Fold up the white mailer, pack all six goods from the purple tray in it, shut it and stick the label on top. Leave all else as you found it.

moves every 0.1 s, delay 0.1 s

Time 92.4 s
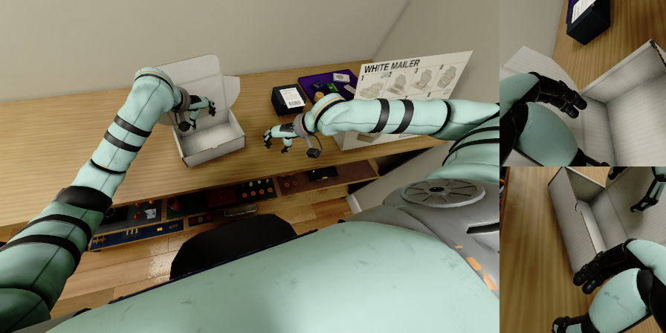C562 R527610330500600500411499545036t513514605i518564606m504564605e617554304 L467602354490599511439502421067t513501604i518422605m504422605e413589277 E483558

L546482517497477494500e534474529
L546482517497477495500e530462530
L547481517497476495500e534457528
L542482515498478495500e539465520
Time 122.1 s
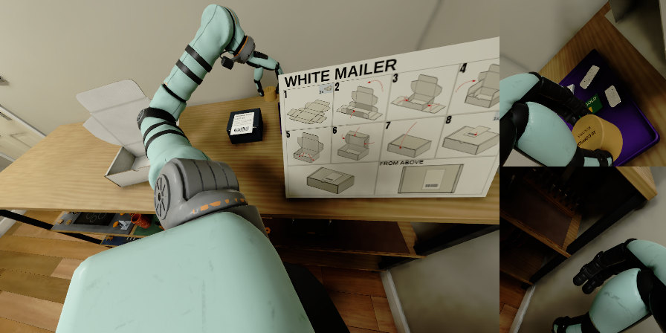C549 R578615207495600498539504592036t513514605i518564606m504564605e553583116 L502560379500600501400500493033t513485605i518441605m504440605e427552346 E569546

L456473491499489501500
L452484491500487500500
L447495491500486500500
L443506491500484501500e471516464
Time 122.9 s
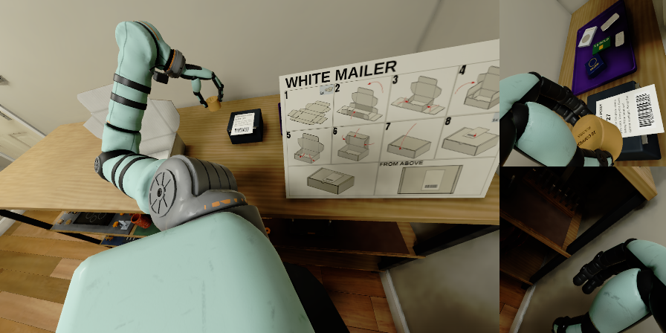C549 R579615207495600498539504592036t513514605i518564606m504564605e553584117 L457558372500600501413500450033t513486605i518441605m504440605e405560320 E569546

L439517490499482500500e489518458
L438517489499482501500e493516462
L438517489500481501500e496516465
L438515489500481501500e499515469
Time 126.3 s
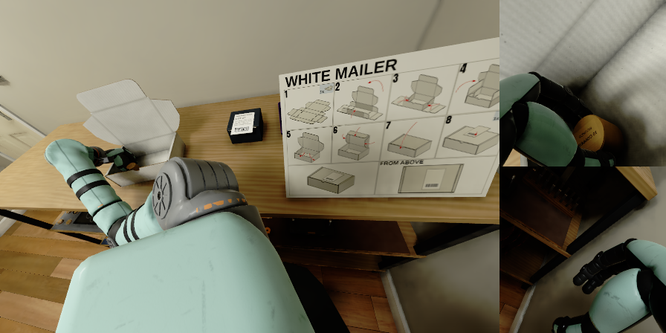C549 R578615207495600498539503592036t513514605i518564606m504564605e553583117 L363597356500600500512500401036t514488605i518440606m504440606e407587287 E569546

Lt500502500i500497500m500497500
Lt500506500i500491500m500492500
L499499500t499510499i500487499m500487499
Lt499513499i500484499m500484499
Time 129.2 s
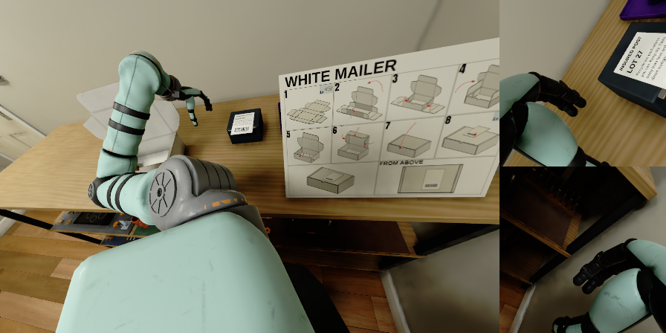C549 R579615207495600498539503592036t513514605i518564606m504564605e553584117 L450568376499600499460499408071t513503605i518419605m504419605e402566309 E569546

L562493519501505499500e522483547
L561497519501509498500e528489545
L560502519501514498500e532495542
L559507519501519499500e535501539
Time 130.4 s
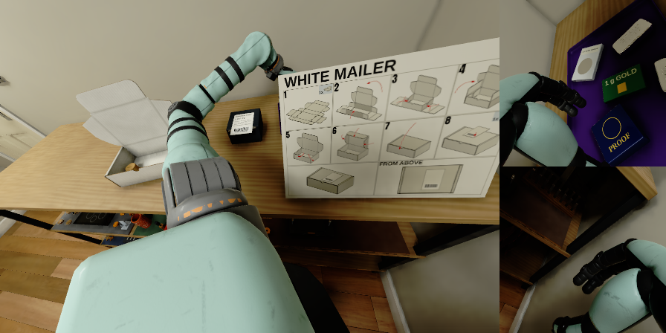C549 R578615207495600498539504592036t513514605i518564606m504564605e552584116 L524584399498600499406498466071t513503605i518419605m504419605e443557355 E569546

hold
hold
L500498499500500500500
hold
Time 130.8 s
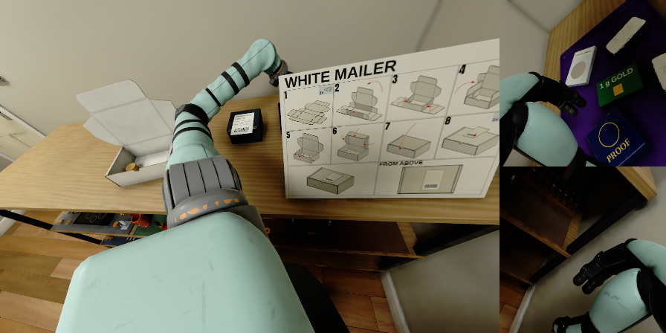C549 R578615207495600498539504592036t513514605i518564606m504564605e553584116 L526587400500600500404500471071t513503605i518419605m504419605e445560355 E569546

L499498499
L499504499500499500500m500499500
L501515499500497500500
L502519499501496499500
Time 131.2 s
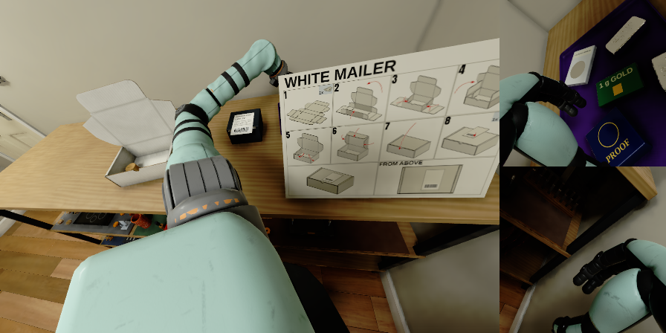C549 R578615207495600498539504592036t513514605i518564606m504564605e553584116 L526588400499600500405499470071t513503605i518419605m504419605e445560355 E569546

L501518499
L500516499500499500500
L499514499
L499509499
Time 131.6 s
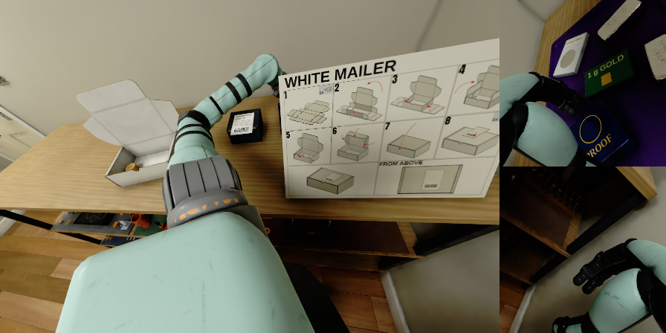C549 R578615207495600498539504592036t513514605i518564606m504564605e553584116 L527597400500600500406500466071t513503605i518419605m504418605e445565354 E569546

L499503499
hold
hold
hold
L500498499
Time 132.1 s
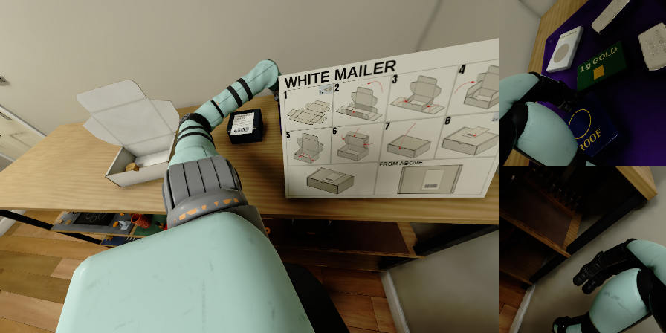C549 R578615207495600498539504592036t513514605i518564606m504564605e553584116 L527600400500600500406500466071t513503605i518419605m504418605e445566354 E569546

Lt500496499i500506500m500506500
hold
Lt500496500i500506500m500506500
Lt500495500i500506500m500505500
Lt500494500i500506500m500505500
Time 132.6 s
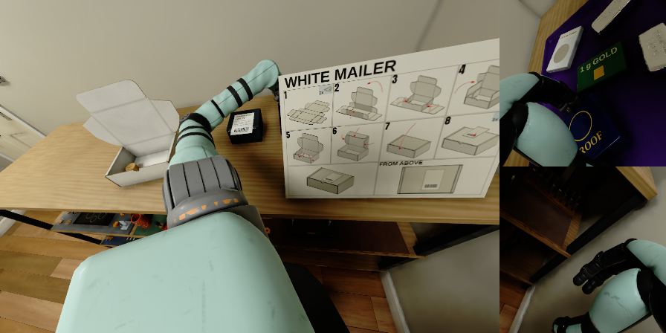C549 R578615207495600498539504592036t513514605i518564606m504564605e553584116 L527600400500600500406500466061t513498604i518425605m504425605e445566354 E569546

Li500506500m500505500
Lt500495500i500505500m500505500
Lt500495500i500503500m500501500
Lt500483499i500509499m500504499
Lt501473496i499515498m500507499
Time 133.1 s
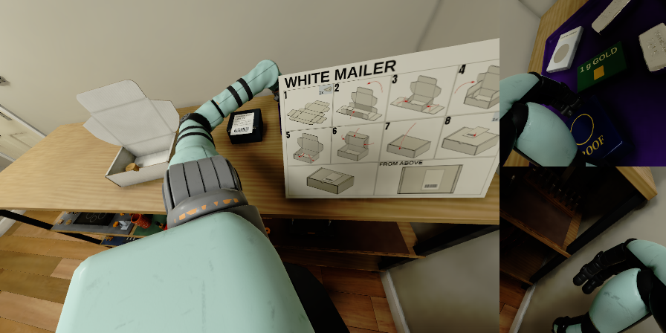C549 R578615207495600498539504592036t513514605i518564606m504564605e553584116 L527600400500600500406500466053t513495604i518430605m504429605e445566354 E569546

L499492499t502471496i499518498m500509499
L499482499t502470495i499519497m500511499
L497471498500499500500i500520497
L493462496500496500500m500511498
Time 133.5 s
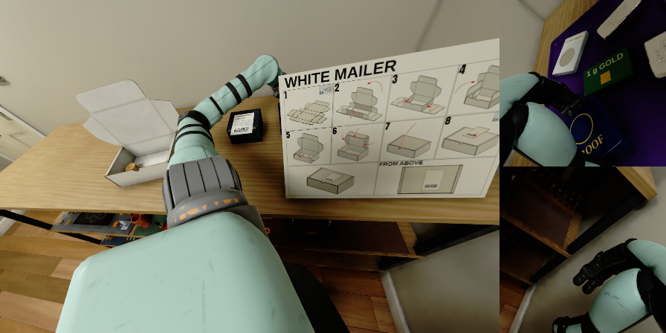C549 R578615207495600498539504592036t513514605i518564606m504564605e553584116 L527595400500600500406500466050t512493605i518430605m503429605e445564354 E569546

L482459491500489500500
L465462484500480500500e470490487
L451466480500473500500e462496480
L446467479500469500500e461494477
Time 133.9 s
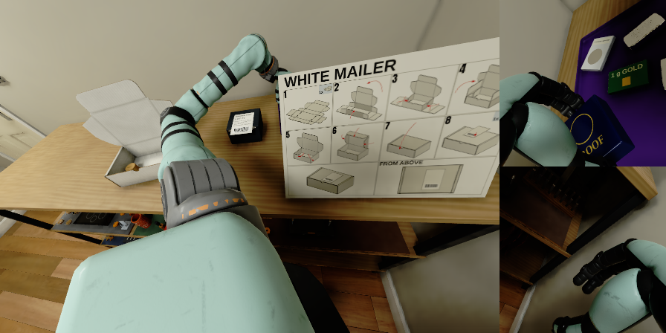C549 R578615207495600498539504592036t513514605i518564606m504564605e552583116 L515578396501600500416501446050t512493605i518431605m503429605e436557351 E569546

L444470478499470501500e463493476
L442474478499474501500
L441481479500481501500
L440488479499489501500
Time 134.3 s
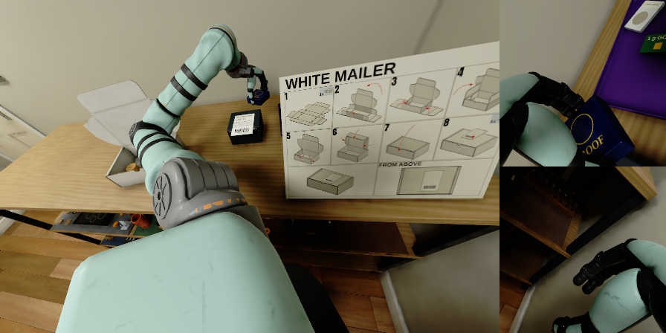C549 R579616207495600498539503592036t513514605i518564606m504564605e553584117 L492568387501600501445501416050t512493605i518431605m503429605e420557340 E569546

L439495480e470515459
Re502500500 L438502481499504501500e477526457
L436508482499510501500e482529456
L435511482499513501500e488528458
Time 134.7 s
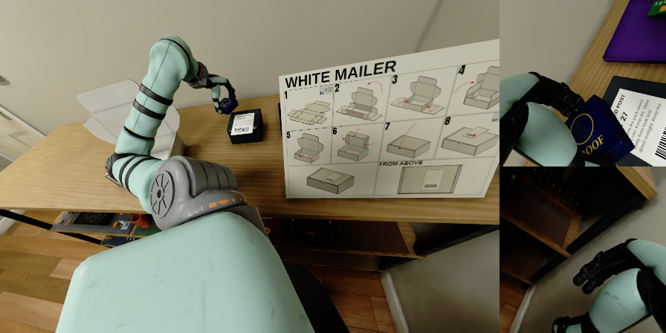C549 R578615207495600498539504592036t513514605i518564606m504564605e553584117 L464566378501600501446501416050t512493605i518431605m503429605e407564322 E569546

L435512482499511501500e492523461
L435511483500507501500t503470494i499519497m500510498e493516462
L434509483500500501500e494510464
L434508483499492501500e495506466
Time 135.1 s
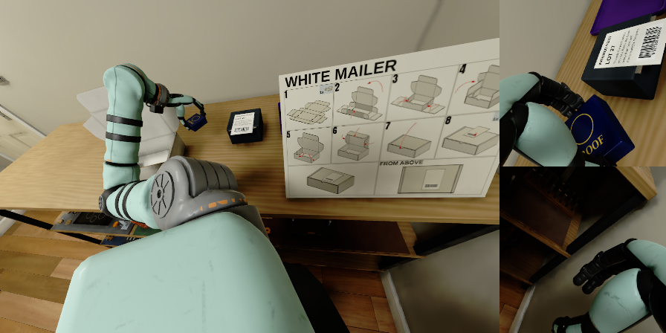C549 R579615207495600498539504592036t513514605i518564606m504564605e553584117 L436571371501600501436501423050t513493605i518431605m503429605e403575304 E569546

L434506484499484501500e496503469
L433505485499476501500e498503473
L433504486499470500500e499502477
L433503486500468500500e500502480
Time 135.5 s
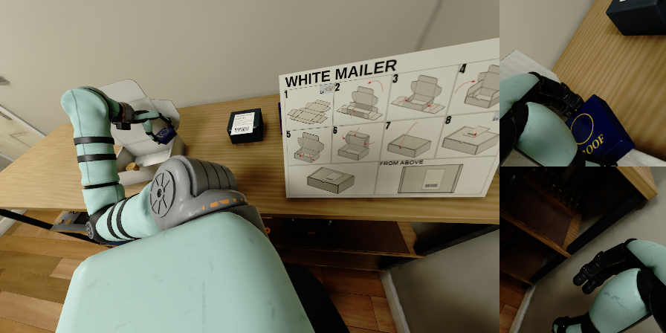C549 R578615207495600498539503592036t513514605i518564606m504564605e553584117 L407574364501600500460501408050t513493605i518430605m503429605e402577290 E569546

L437506486500468501500e501503486
L443510487499471501500e503507491
L457518491500478501500e506513497
L475529495500487501500e512523499
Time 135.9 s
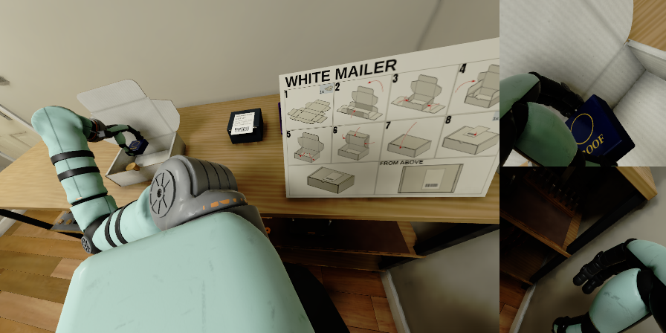C549 R578615207495600498539503592036t513514605i518564606m504564605e553583117 L381578359501600500503500400050t513493605i518430605m503429605e402578284 E569546

L488537497500494501500e517530500
L496542499e519531501
L500537500499499501500e517525501
L500524500
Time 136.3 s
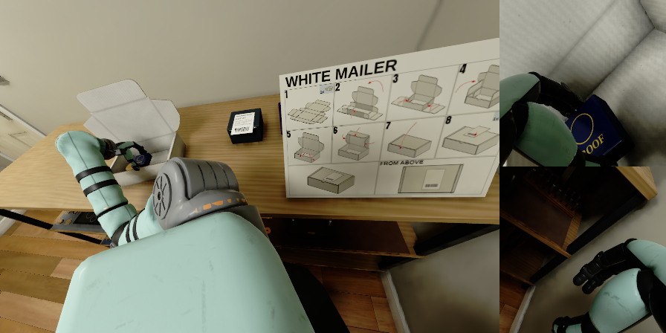C549 R578615207495600498539503592036t513514605i518564606m504564605e553584117 L377594358501600501512501401050t513493605i518430605m503429605e409590284 E569546

L500512499
L500504499
hold
hold
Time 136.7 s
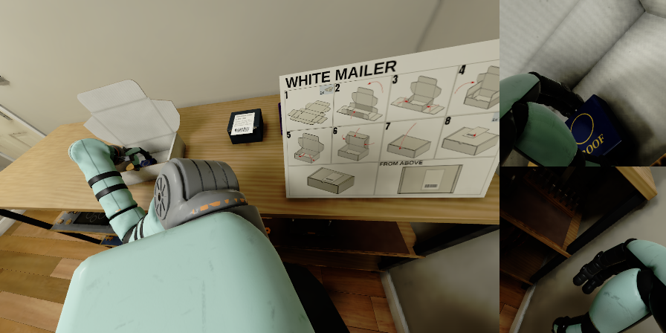C549 R579615207495600498539503592036t513514605i518564606m504564605e553584117 L377600358500600500512500401050t513493605i518430605m503429605e412594284 E569546

Lt500485498i499510499m500505499
Lt501500500i500501500m500501500
Lt500501500i500499500m500499500
Lt500501500i500498500m500498500
Lt500501500i500498500m500497500
Lt500501500i500497500m500497500
Lt500507500i500492500m500492500
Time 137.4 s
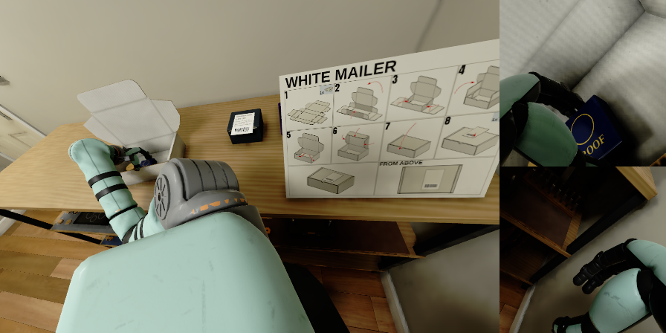C549 R579615207495600498539503592036t513514605i518564606m504564605e553584117 L377600358500600500512500401056t513496604i518428605m503427605e412594284 E569546

Lt499507500i500491500m500492500
hold
hold
hold
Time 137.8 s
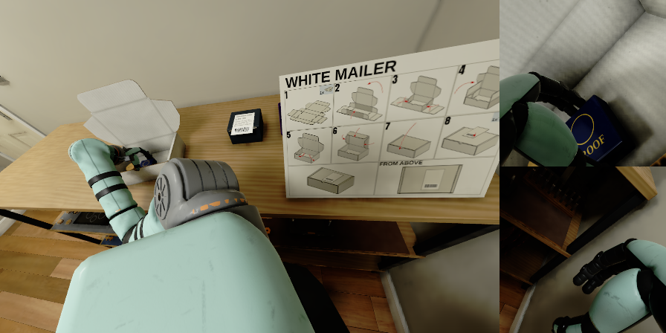C549 R579615207495600498539503592036t513514605i518564606m504564605e553584117 L377600358500600500512500401072t513503604i518419605m503419605e412594284 E569546

L500498500t500499500
L500493500
L499487500
L499473499
L500455500e480470500
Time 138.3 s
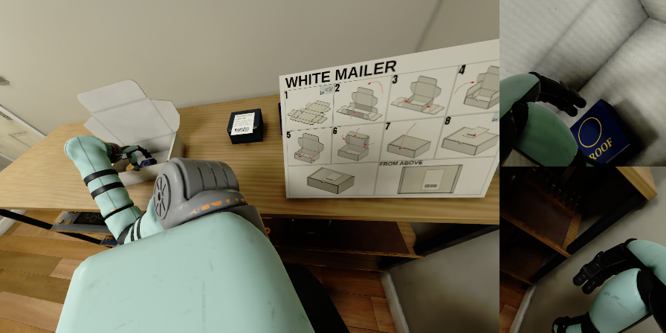C549 R579615207495600498539503592036t513514605i518564606m504564605e553584117 L377596358500600500512500401071t513502604i518419605m503419605e411593284 E569546

L506447501500503500500e479465501
L517452502500507500500e483468501
L532464505501513499500
L547479509501520499500
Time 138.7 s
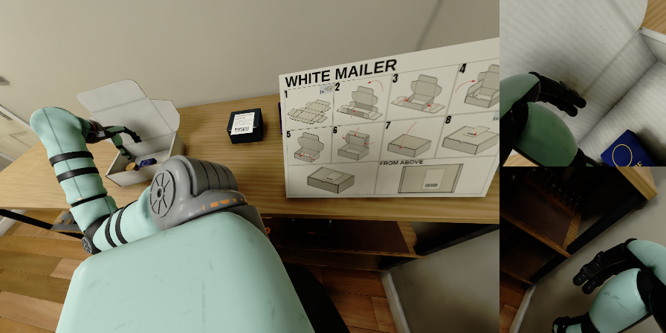C549 R578615207495600498539503592036t513514605i518564606m504564605e553584117 L382575359499600500504500400071t513502604i518419605m503419605e402579284 E569546

L557488511500525500500e497493507
L562492511500527500500e499497514
L563493511500527499500e499495518
L563493511500527498500e500494524
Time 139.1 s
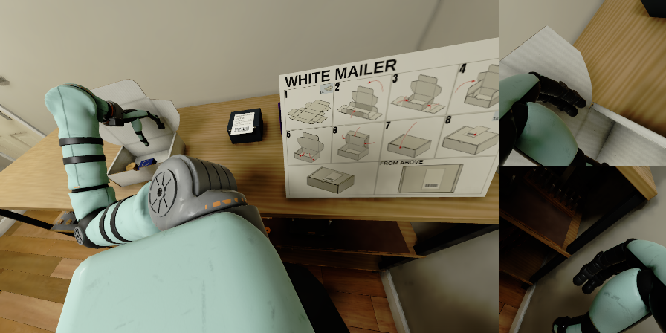C549 R578615207495600498539503592036t513514605i518564606m504564605e553584117 L407570363498600501468500405071t513502604i518419605m503419605e400574287 E569546

L563493511500527499500e501493529
L562493512500527499500e504495535
L562493513500527499500e507495540
L562493516500526499500e511493545
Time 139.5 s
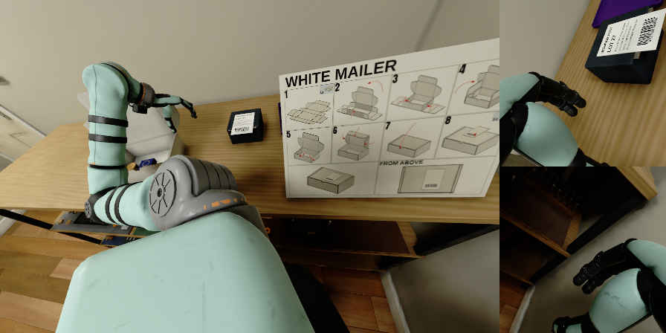C549 R579615207495600498539503592036t513514605i518564606m504564605e553584117 L435567369499600500433499426071t513502604i518419605m503419605e401571299 E569546

L560494519500524499500e517493550
L558494522500523498500e522493551
L558494526500522498500e528493552
L557495529501520499500e534491552
